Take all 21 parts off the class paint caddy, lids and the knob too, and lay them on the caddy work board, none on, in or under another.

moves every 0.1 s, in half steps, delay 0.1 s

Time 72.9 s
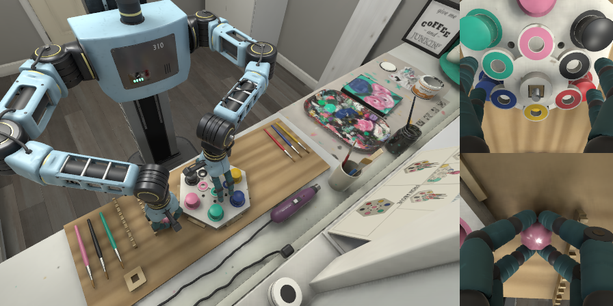C553 R467672314500600500423500436001t520492629i519510630m481508630r481492630e392604326 L501654338500600501443500582112t519564631i519435631m481436631r481564631e531599409

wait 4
R500504502 L502498502
hold
L502500502
hold
hold
R500506502t499508496i500485493m500486493r500515492 Lt500495500i500504500m500504500r500495500
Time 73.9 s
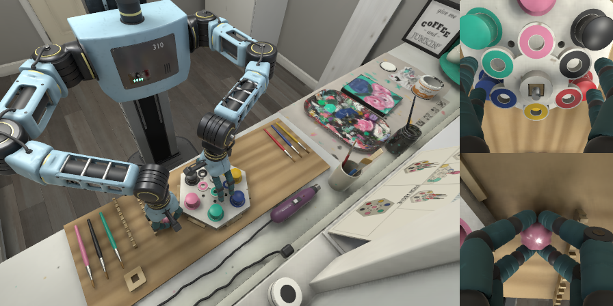C553 R467672314500600500423500436001t520492629i519510630m481508630r481492630e392604326 L501654339500600500443500582112t519564631i519435631m481436631r481564631e532599409

R500508502t499498500i500497498m500498498r500502498
R500510502500500500500t499486501i500511501m500513501r500488501 Lt500495500i500504500m500504500
Rt499482501i500516501m500518501r500483501 Lt500496500i500504500m500504500r500496500
Rt499482502i500517502m500520502r500482502 Li500502500m500504500r500496500
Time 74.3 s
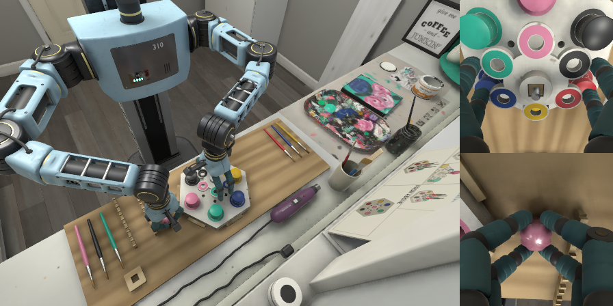C553 R467673314500600500423500436013t519485630i519514630m481513630r481487630e392604326 L501654339500600500443500582104t519559631i519439631m481440631r481560631e532599409

R500498502t499491501i500511501m500511501r500489501 L502498502t500499500i500501500m500501500r500499500
R499492504t500498500i500504500m500504500r500496500 L502492502t500493501i500510502m500509502r500490502
R500484502t500501500 L502480502t500486502i500520503m500519503r500479503
R500466502i500499500 L500446502t500482502i500527503m500526503r500472503
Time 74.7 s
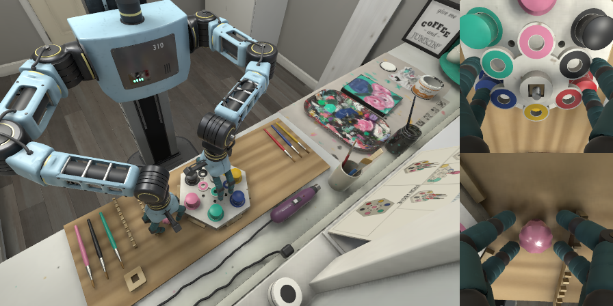C553 R467673314500600500423500436038t519473631i519527631m481527631r481473631e392605326 L502654339500600500443500582101t519558631i519441631m481442632r481558631e532599409

R500446502t500501500 L504416503
R501434504e498468502 L523410508
R505432507500498500500 L550428515e513466517
R512444510500496500500 L589466524e534484535
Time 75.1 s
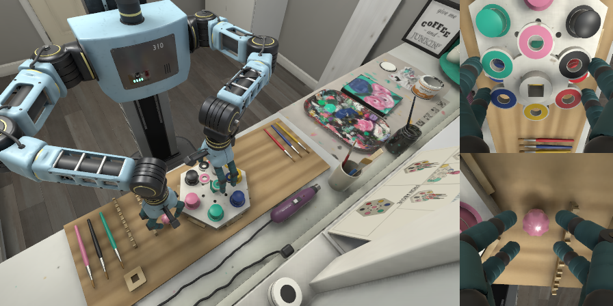C553 R467664314500600500423500436036t519474631i519526631m481526631r481474631e391601326 L504641339500600500443500582099t519557631i519441631m481443632r481557632e532594409

R523458518500494500500 L617500530e545502543
R534478527500492502500 L630534532e550520550
R541490532500488502500 L628554532e544526547
R544498535500486500500 L621570530
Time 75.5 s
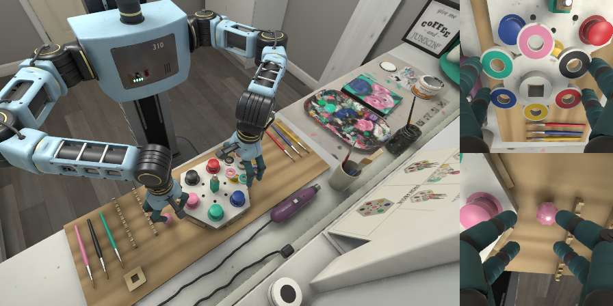C553 R471658317500600500426500433036t519474631i519526631m481526631r481474631e394597326 L524642343500600500443500582099t519557631i519441631m481443632r481557632e539593417

R544500537500486500500 L613584529
R544500537500488500500 L597598524
R544502537500488500500 L578610520
R537512531500490498500 L552608514
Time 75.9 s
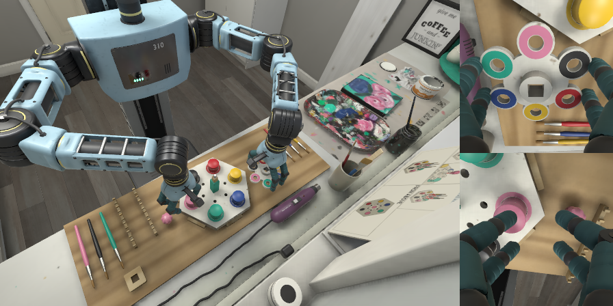C553 R479658323499600500432499427036t519474631i519526631m481526631r481474631e402597327 L543657348499600501443499582099t519557631i519441631m481443632r481557632e545600424

R528522525500490498500 L529598507
R516532515 L511572504
R507536507 L500546502
R502526502 L498522502
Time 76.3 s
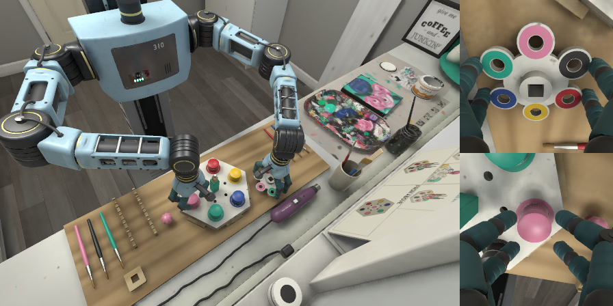C553 R484662327500600500435500424036t519474631i519526631m481526631r481474631e408599328 L549673349499600501443499582099t519557631i519441631m481443632r481557632e546608425

R500512502
R498502502
L498498502498500500500
hold
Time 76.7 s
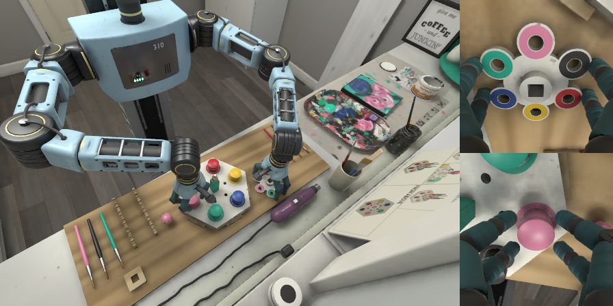C553 R484665327500600500436500424036t519474631i519526631m481526631r481474631e408600328 L549675349500600500443500582099t519557631i519441631m481443632r481557632e546610425

hold
Rt500506500i500494500m500495500r500506500 L498498502t500487502i500520503m500518502r500481502
R500500502t500502500i500498500m500498500r500502500 L498496502t500496501i500507501m500506501r500494501
Rt500507499i500490498m500490498r500510498 Lt500501500i500499500m500499500r500501500
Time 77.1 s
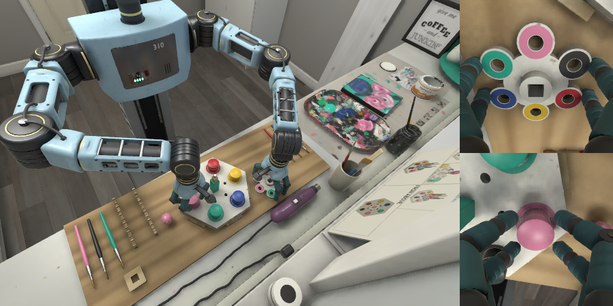C553 R484665327500600500436500424031t519477631i519524631m481525631r481476631e408600328 L549675349500600500443500582100t519557631i519441631m481442632r481557631e546610425

Rt500505500i500495500m500496500r500505500 L498492502t500503500i500497500m500497500r500503500
Rm500496500 L498474502t500505500i500495500m500496500r500505500e499484494
R498494502t500504500i500497501m500497501r500503501 L497452504498500502500t500507500i500495500m500494500r500506500
R498472502t500499500i500502500r500498500 L494432511490498510500t500505500i500498500m500497500r500504500
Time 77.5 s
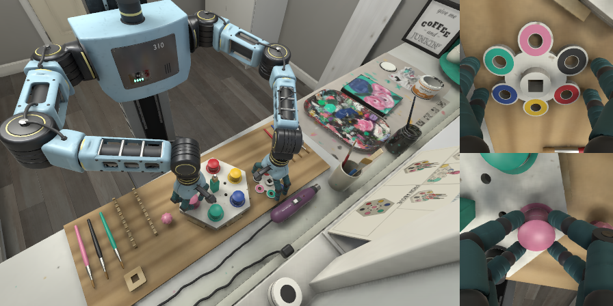C553 R485665327500600500436500424021t519481631i519519631m481520630r481481631e408600328 L548673349500600500443500582109t519562631i519436631m481438631r481562631e546609425

R497446504t500502499i500496499m500498499r500503499 L485426524480496523500t500502500
R500426520t500509497i500487495m500489496r500513495 L477438538467492537500
R500422545t500512495i500482493m500484493r500518493 L469456549456490549500t500499500
R505440582t500512496i500482493m500482493r500519493 L466470555451488556500
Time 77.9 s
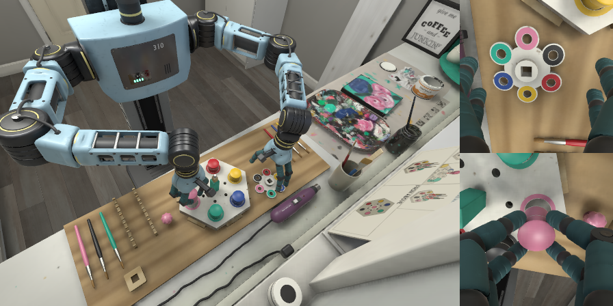C553 R484656329500600500436500424016t519484630i519516630m481517630r481483630e408597328 L545661353486598485440503580112t519565631i519435631m481436631r481565631e551606435

R516462611t500511496i500481492m500481492r500519492 L465476557448488560500e523530640
R546482616t499512495i500479490m500480491r500521491 L463478556448488560500
R579492602t499513495i500478490m500479491r500521490 L463478556448488560500
R608498575t499511496i500482492m500483493r500518492 L463478556448488560500
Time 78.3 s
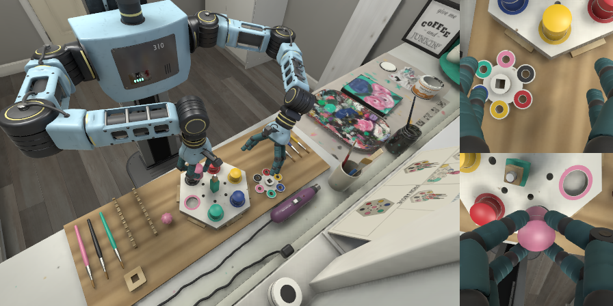C553 R490649346500600499436499424013t519486630i519515630m481515630r481485630e412593330 L538657362457578455433505574112t519564631i519435631m481436631r481565631e556611460

R619502550t499509497i500484494m500486494r500515494 L464480554448488560500
R597502528t499510496i500482493m500484493r500518493 L464480552449488558500
R565502514t499512495i500480491m500482492r500520491 L465482548452488552500
R532500504m500481492 L473486536462490540500
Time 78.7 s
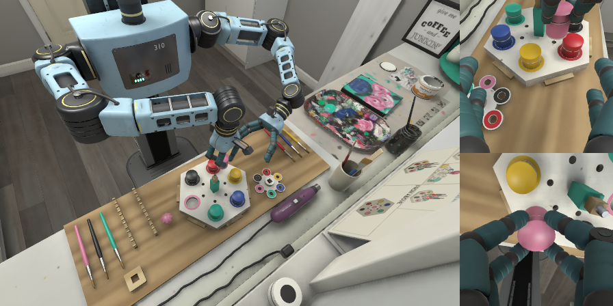C553 R509649355499600500435499424013t519486630i519515630m481515630r481485630e432594340 L531652371439542433427502568112t519564631i519435631m481436631r481565631e553614480

Rm500482492 L480490523475494528500
Rt499510496i500483492m500484493r500517492 L490496512485498518500
R498500500t499507498i500487495m500489496r500513495 L495498507
hold
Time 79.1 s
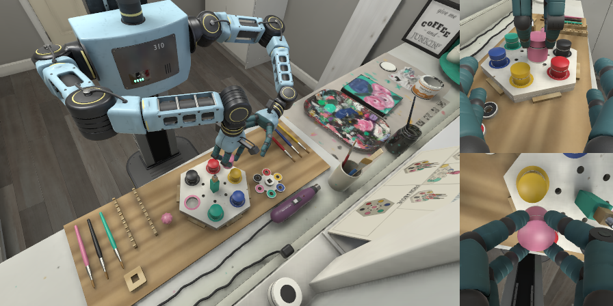C553 R511649355500600500436500424013t519486630i519515630m481515630r481485630e436595343 L528650374437522426424500565112t519564631i519435631m481436631r481565631e551615487

hold
Ri500488496m500489496r500512496
hold
Rt499507498i500489496m500490497r500511496
hold
Rt500506498i500489496m500491497 L496500501
Rm500490496
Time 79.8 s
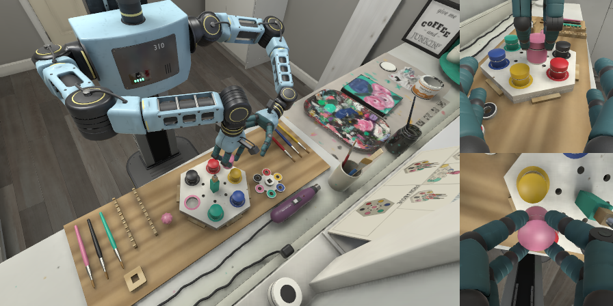C553 R511649355500600500436500424015t519485630i519516631m481516630r481484630e436595343 L528650375436520426424500565112t519564631i519435631m481436631r481565631e550616488

Ri500490497m500491497r500510497
Rt499506498 L496498499
Rm500492497
Ri500490497r500509497
Rt499505498i500491497m500493497 L494498497t500490500i500510500m500509500r500491500
Rr500508497 L486498487t500487500i500512500m500511500r500488500
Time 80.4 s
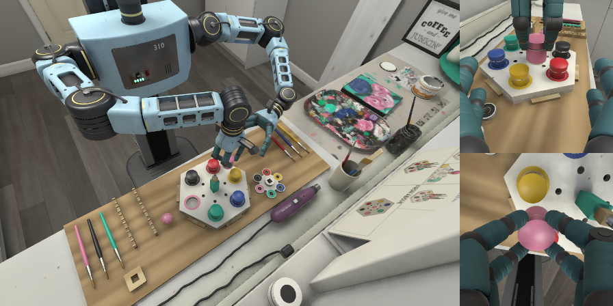C553 R511649355500600500436500424015t519485630i519516631m481516630r481484631e436595343 L528650374436520426424500565112t519564631i519436631m481436631r481565631e550616487

Rm500493498 L474498473t500488500i500511500m500511500r500489500e499530484
Rm500492498 L458498454t500495500i500510499m500510499r500490499e500546469
L444500439500498500500t500495500i500504499m500503499r500496499e500556457
Rt500506498i500490496m500491497r500509497 L438498430i500504500m500503500r500496500
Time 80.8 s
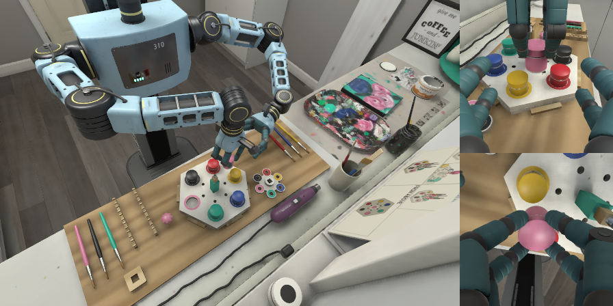C553 R511649355500600500436500424015t519485630i519516631m481517631r481484631e436594343 L523650369436521426424500565084t519551631i519450631m481450631r481551631e550620485

L440496430i500504500m500503500r500496500
L448496442t500492501i500514501m500514501r500487501
L461496458t500498500i500503500m500502500r500498500
Lt500501500i500498500r500502500
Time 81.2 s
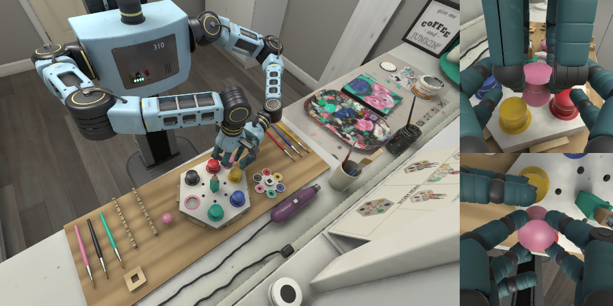C553 R511649355500600500436500424015t519485630i519516631m481517631r481484631e436595343 L514650357437520425424500565070t519544632i519458631m481457632r481543632e551628475

hold
L496498499
hold
Li500499500
Lm500514500r500487500
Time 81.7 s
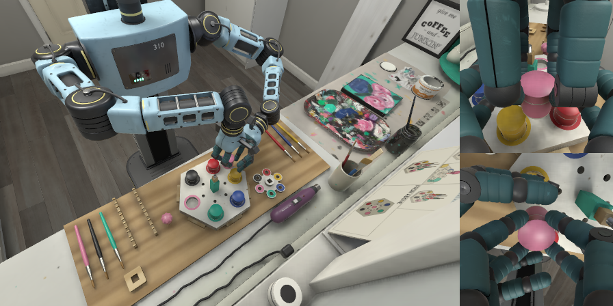C553 R511649355500600500436500424015t519485630i519516631m481517631r481484631e436595343 L512650355437520425424500564077t519547631i519454631m481453631r481547631e551629472

Lm500517501r500482501
Lm500519499r500481499
Lm500518498r500482498
Lm500518496r500482496
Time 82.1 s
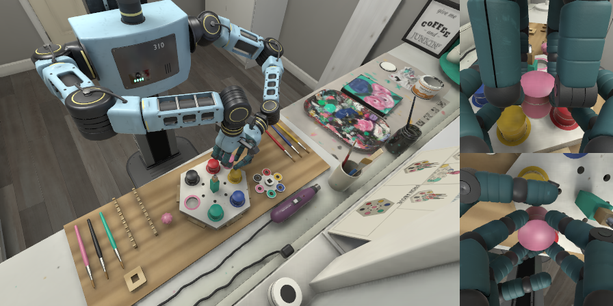C553 R511649355500600500436500424015t519485630i519516631m481517631r481484631e436595343 L512650355437520425424500564077t519547631i519454631m481471631r481530632e551629472

Lm500518495r500482495
Lm500517495r500483495
Lr500483495
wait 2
R498496500
R498490500
R498478500
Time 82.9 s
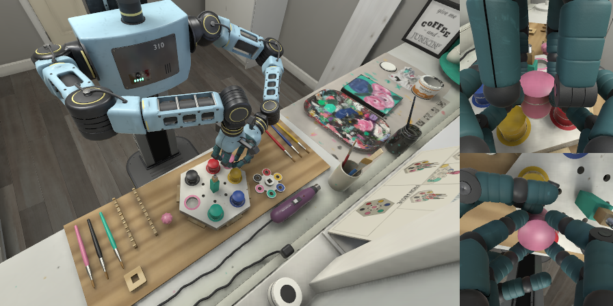C553 R512649355500600500436500424015t519485630i519516631m481517631r481484631e436595343 L512650355437520425424500564077t519547631i519454631m481477631r481524631e551629472

R494466497 L498500502
R482458476t499507498i500489496m500490496r500511496 L501504506
R466464451t499505498i500491497m500492497r500509497 L507502516
R448480417 L517504538500502498500
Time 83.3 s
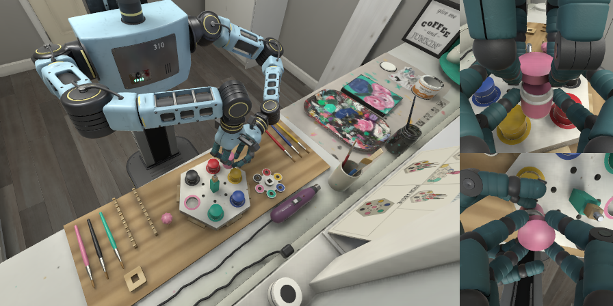C553 R510644353500600500436500424015t519485630i519516631m481516630r481484631e435592343 L512650356437520425424500564077t519547631i519454631m481477631r481524631e551629473

R433496390 L523510561500504498500
R425510376500502500500 L510518581500508500500e488482563
R423518374500504500500 L489528592500512500500e482490564
R425530374500508502500t499508498i500488496m500489497r500512496 L471536592500516500500e479496559
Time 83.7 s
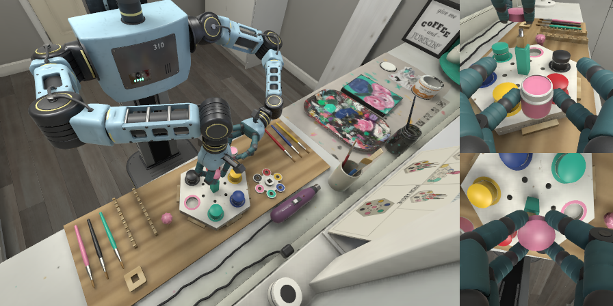C553 R499643334500600500435500424015t519485630i519516631m481516630r481484631e424592335 L515653367435521427425500566077t519547631i519453631m481477631r481524631e550626481

R429544377500512502500t499509497i500486495m500487495r500514495 L464542585500516500500e479500549
R431554379498516502500t499506498i500489496m500491497r500510496 L468552561500514500500e480516529
R433560380498518500500t499507498m500490496r500511496 L479560537
R435562380498520500500 L489558518
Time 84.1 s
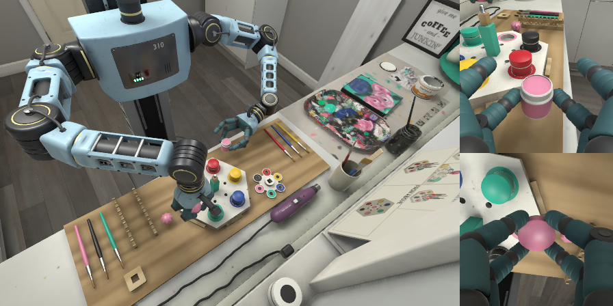C553 R487651312500600500430500429014t519485630i519516631m481516631r481484631e413596330 L510661380430521432431500572077t519547631i519453631m481477631r481524631e546625490

R435564380498520500500i500488496 L494548509
R434564382498520500500t500506498i500489497m500491497r500510497 L495530503
R437564389498518500500i500490497m500492497r500509497 L498518502
R449562411498514500500t499505498i500491497m500493498r500508497
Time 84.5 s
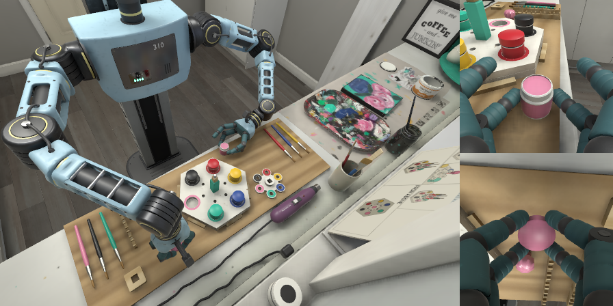C553 R476663290500600501421500438015t519485631i519516631m481516630r481484631e409602328 L509669381429521433432500573077t519547631i519453631m481477631r481523631e544630490

R463562438498510500500i500492497m500494498r500507497
R478554465t499504499i500493498r500506498
R491542484m500495498
R497524495m500493498r500507498
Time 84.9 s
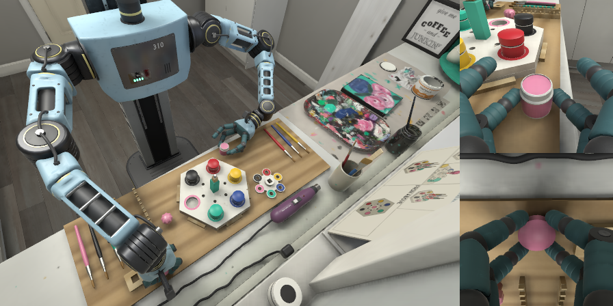C553 R469673280500600501418501443015t519485631i519516631m481517631r481484631e411608329 L509669381429521433432500573077t519547631i519453631m481477631r481523631e544631490

Rt499504499i500494498m500495499r500506499
R500504502t499503499i500495498m500496499r500505499
Ri500496499m500497499r500504499
Rt500502499
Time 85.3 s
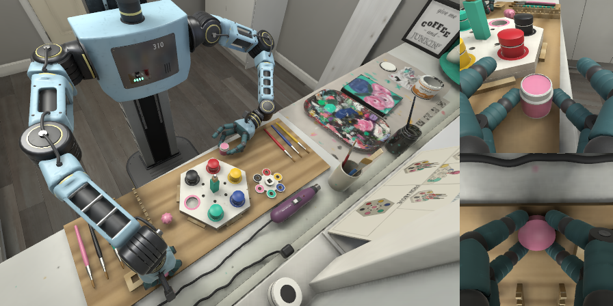C553 R469675279500600500418500443016t519485631i519517631m481517631r481484631e412609329 L509669382429521433432500573077t519547631i519453631m481477631r481523631e544631490

Ri500497499m500497499r500503499 Lm500513497r500488497
R500502502t500501500i500499500m500499500r500501500 Lm500504499r500496499
R500500502t500499500i500501500m500501500r500499500 Lt500501500i500499500m500499500r500501500
Rt500497500i500503500m500503500r500497500 Lt500504500i500496500m500497500r500503500
Rt500495500i500505500m500505500r500495500 Lt500506500i500494500m500495500r500505500
Rt499489500i500510500m500510500r500490500 L498498502t500508500i500492500m500476500r500524500
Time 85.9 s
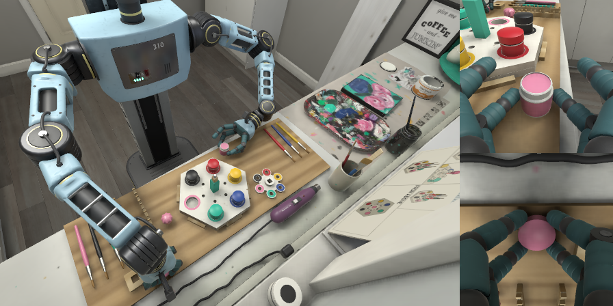C553 R469675279500600500418500443018t519483631i519518631m481519631r481482631e412609329 L509669382429521433432500573079t519548631i519452631m481475631r481525631e544631490

R500496502t499489500i500511500m500511500r500489500 L498496502t500503500i500497500m500476500r500524500
R500480502t499490500i500510500m500510500r500490500 Lt500497500i500502500
R501458504t500498500i500504500m500503500r500496500 L500490502
R513434519500498500500t500502500i500499500m500498500r500501500 L511460508r500503500e500486510
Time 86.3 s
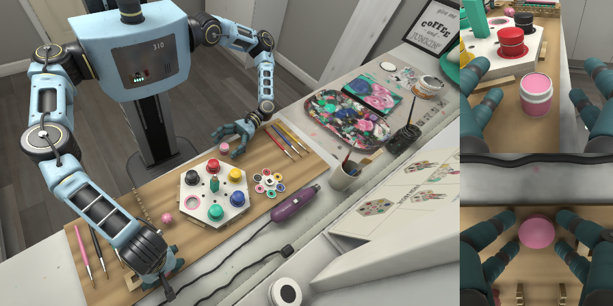C553 R469674279500600500418500443041t518472631i519528631m481529631r481472631e412609329 L509669382429521433432500573089t519553631i519448631m481453631r481547631e544631490

R528422538500494500500i500497500m500496500r500503500 L522430512e500474520
R553436567500488500500t500502500i500497500 L543420508500496500500e500474520
R575458589500482500500r500502500 L562428497500490500500e497488514
R590478606500480500500 L578444486498486500500e493512503
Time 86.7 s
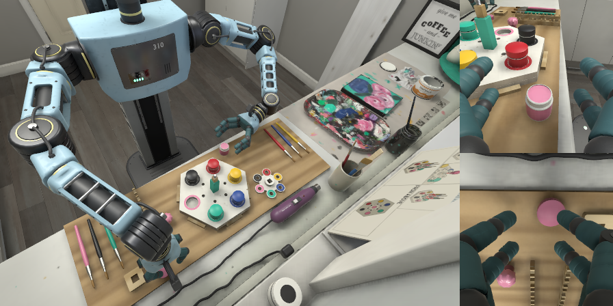C553 R474662285500600500420500440038t518473631i519527631m481527631r481473631e411603329 L513660383429522433431500572084t519550631i519450631m481450631r481550631e544627493

R595486611502478500500 L583458479498484500500e491528492
R595488613502478500500 L571472480498486502500e494526489
R592490608500480500500 L552480485500490502500e500516488
R576502593500482498500 L528488491500494500500e501508492
